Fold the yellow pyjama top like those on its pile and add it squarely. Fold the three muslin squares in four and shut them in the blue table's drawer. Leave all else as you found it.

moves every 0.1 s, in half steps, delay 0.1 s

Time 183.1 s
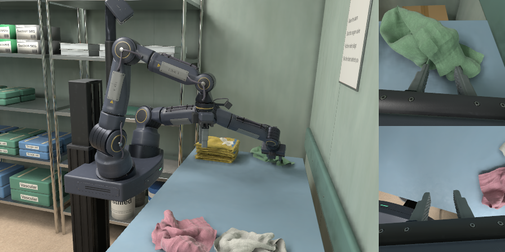C514 R516588530500600500517500401041e443505546 L615635634529569566592500460046e523570595

hold
L497498500500500500485
hold
hold
hold
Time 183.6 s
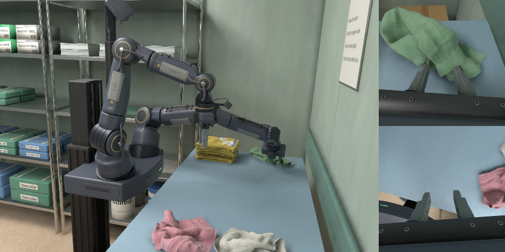C514 R517588530500600500517500401041e443505546 L615635634529569566592500460036e523570595

hold
hold
L497498500500500500485
hold
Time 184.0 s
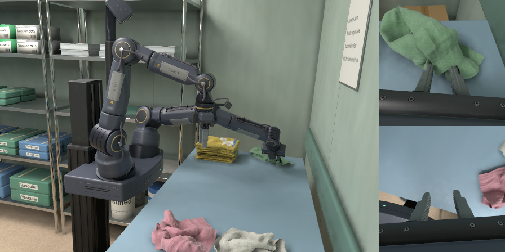C514 R517588530500600500517500401041e443505546 L615635634529569566592500460024e523570595

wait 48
L499498501500500500492
L499498501500500500492
L497498500500500500492
L497498500500500500495
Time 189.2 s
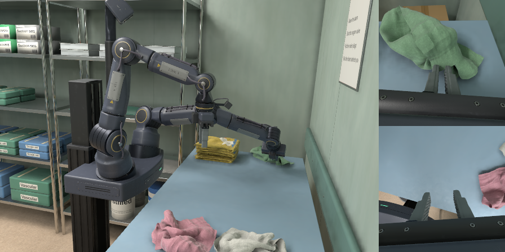C514 R517588530500600500517500401041e443505546 L615635634529569566592500460005e524570595

hold
hold
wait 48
L496494496
L495490491499500499519
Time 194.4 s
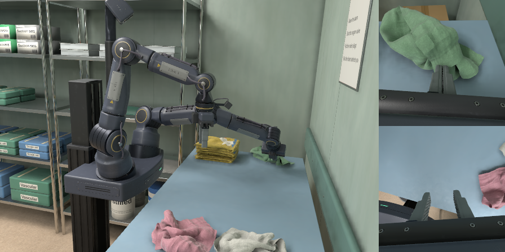C514 R517588530500600500517500401041e443505546 L615635634529569566592500460000e524570595

L492488491
L489490491500500500540
L488490492500500500540
L487490495500500500540
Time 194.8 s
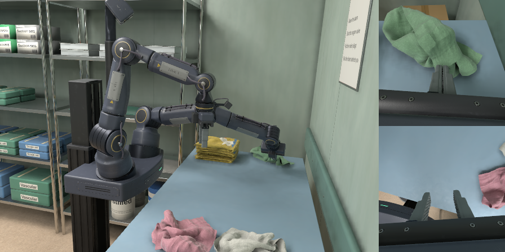C514 R517588530500600500517500401041e443505546 L614633631529569566592500460004e522567593

L492492500500500500533
hold
L497498500
hold
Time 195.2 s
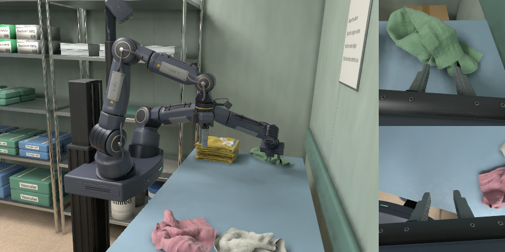C514 R516588530500600500517500401041e443505546 L612632631529569566592500460045e521566593

hold
hold
L497498503500504500497
L496498504501508499500
L497500506501510499500
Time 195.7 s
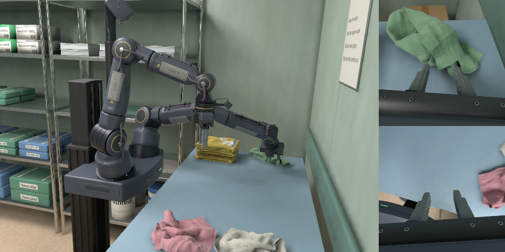C514 R517588530500600500517500401041e443505546 L612632631530569565591500458045e521566592

L497502508501514499488
L498502510504516499500
L500502508504514499500
L502504509501512499500
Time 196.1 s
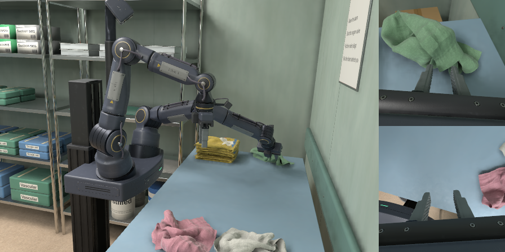C514 R516588530500600500517500401041e443505546 L612633633538567564586500449032e518563590

L504504510501508499500
L504508510500504500500
L505512512
L505510512
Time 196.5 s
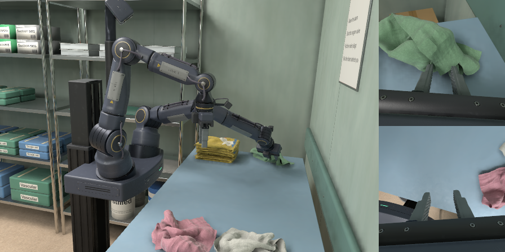C514 R516588530500600500517500401041e443505546 L613635635541567562583500445032e518562590

L504508510500500500497
L501504504500500500508
hold
hold
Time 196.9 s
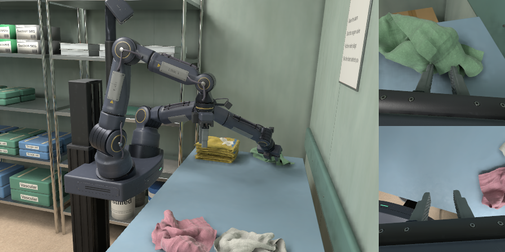C514 R517588530500600500517500401041e443505546 L614637636541567562583500445029e519564592

hold
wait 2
L497498500499504499500
L497498500499510499500
L496496498499516501500
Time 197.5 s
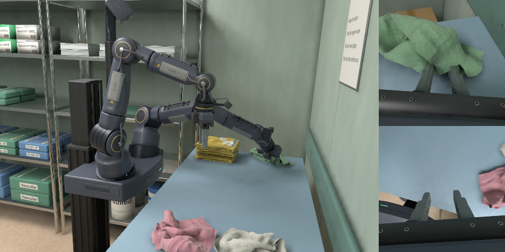C514 R517588530500600500517500401041e443505546 L614637636542567561582500443030e519563591

L496498498499520501503
L494498500499520501500
L494498500499520501500
L497498497499522501497
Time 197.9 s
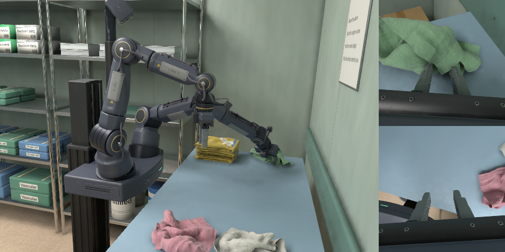C514 R516588530500600500517500401041e443505546 L614636636550568553573500432033e517558592

L497498497499522501500
L499498499499522501500
L499498499497520503503
L499498499497520503500
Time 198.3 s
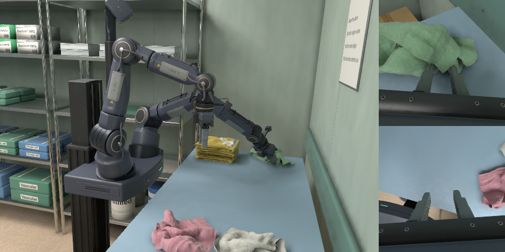C514 R516588530500600500517500401041e444505546 L614637635557570543561500420030e516553594

L500498497497522503505
L500500497498522504500
L500498497498522504500
L500498497498520504500
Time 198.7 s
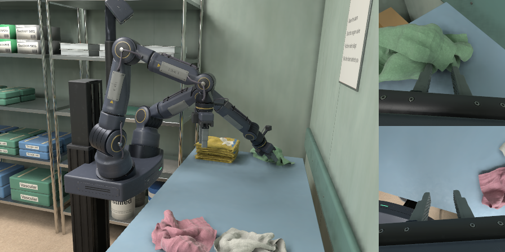C514 R517588531500600500517500401041e444505546 L614637635561572533547500412035e517547601

L500500500497520503500
L499500499499516501500
L499498499499512501500
hold
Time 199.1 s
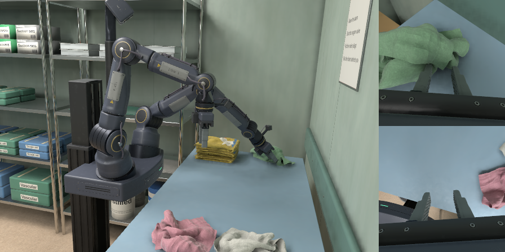C514 R517588531500600500517500401041e444505546 L614637634564573524535500406035e518542609

hold
hold
hold
hold
L493490495498496504500
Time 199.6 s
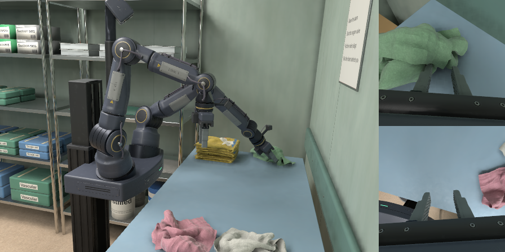C514 R517588531500600500517500401041e444505546 L614637634564574522533500406035e519541612

L489482488497490506503
L485472481494484508500
L482470481491478511500
L485472487488476511500
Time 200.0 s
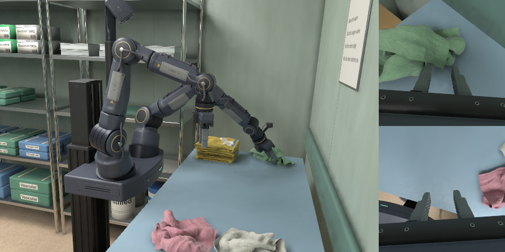C514 R517588531500600500517500401041e444505546 L612633632558578525542498409038e517539611

L493478493487476509500
L499482496487476507500
L502484496487476507500
L503484497486476505500
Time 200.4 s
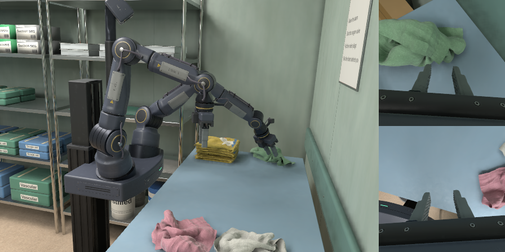C514 R517588531500600500517500401041e444505546 L611628630548584527558493419038e516538612

L504486499486474505500
L506486497486474505500
L509488498486476505500
L511490500486476502500
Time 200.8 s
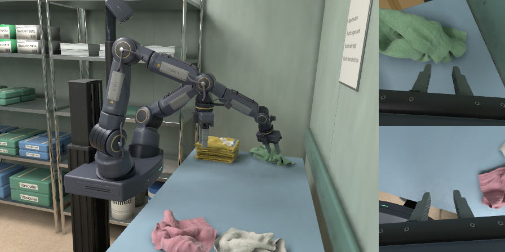C514 R517588531500600500517500401041e443505546 L613625629539588526573487433038e518540614

L514492501486474502500
L517492503486474505500
L520494504486476505500
L518496505489480502500
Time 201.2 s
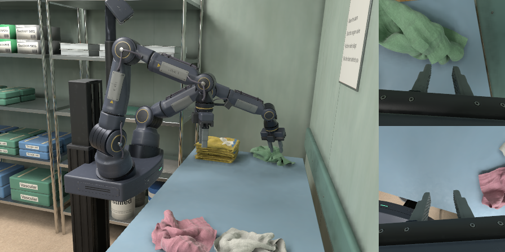C514 R517588531500600500517500401041e443505546 L616624630532592523585483449038e522544617

L513498505491486502500
hold
L500498500
hold
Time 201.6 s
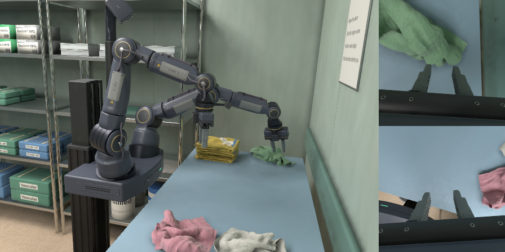C514 R517588531500600500517500401041e443505546 L619624630528594520589482458038e526550620

hold
L500504497503498500500
L502512496504496502500
L505520493508494503500
L505524493510492505497
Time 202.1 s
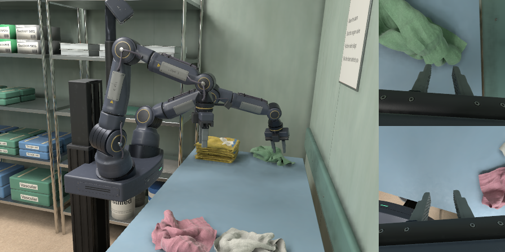C514 R516588531500600500517500401041e443505546 L620625630527594522590484459038e527552619

L503528494510492505500
L501528499510492505500
L500528500508494503500
L500528503
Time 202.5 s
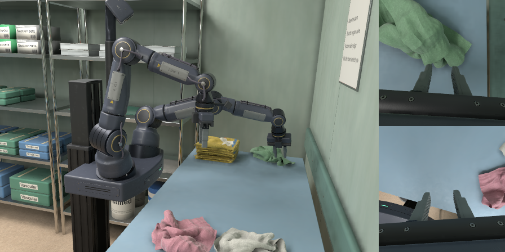C514 R517588531500600500517500401041e443505546 L621631629522593531592490463035e530563617

L500528506
L500528508
L501522507
L500516506
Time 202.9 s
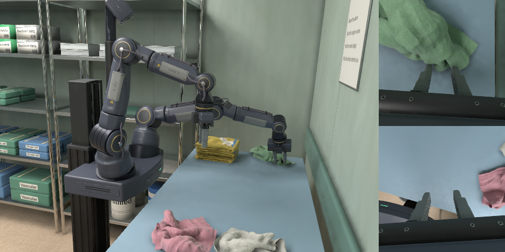C514 R517588531500600500517500401041e443505546 L621638630521592533593491464035e532568617

hold
hold
L497498500
hold
hold
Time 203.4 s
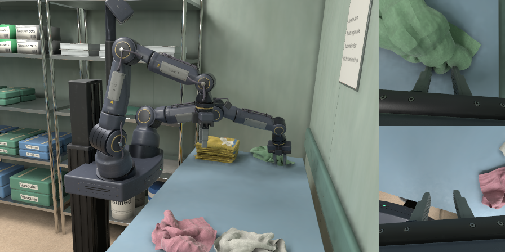C514 R517588531500600500517500401041e443505546 L622641630522592533593491464035e532570617

L499500501
L500502503
L498504504
L497504503
L499504501
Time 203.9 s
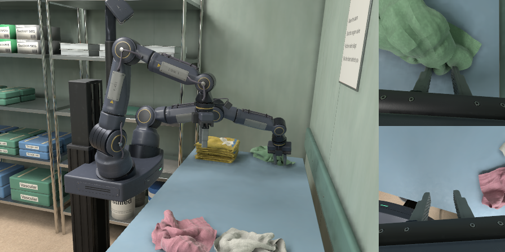C514 R517588531500600500517500401041e443505546 L622641631522592533593491464035e533571618

L499506501
hold
hold
L497506503500500500490
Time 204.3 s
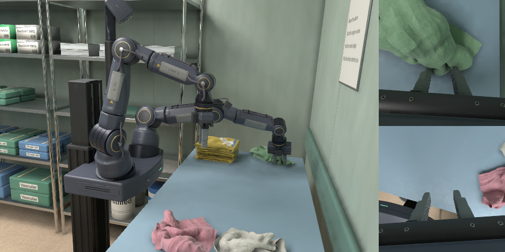C514 R516588530500600500517500401041e444505546 L622641631521592533593491464035e533571618

hold
hold
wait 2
L503504500
L503504500500500497490
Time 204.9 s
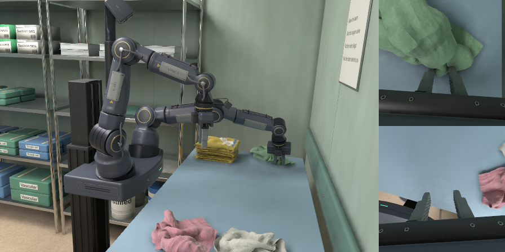C514 R516588531500600500517500401041e444505546 L621642631520592533593492464026e533572618

L503502500500500497490
hold
hold
L503504500499500499493
